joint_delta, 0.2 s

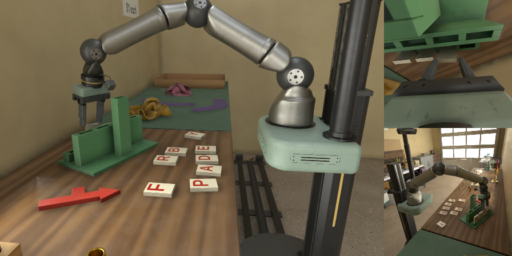R joints 11 54 40 73 -45 59 -118, 702 110 121, 17 -7 -98, 44 90 1, 55. Torso joints 456. Base. Camera 275 971 374, 10 -95 -30, -99 -11 0

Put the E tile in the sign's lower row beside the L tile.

R534431495575538482602500 B500500500
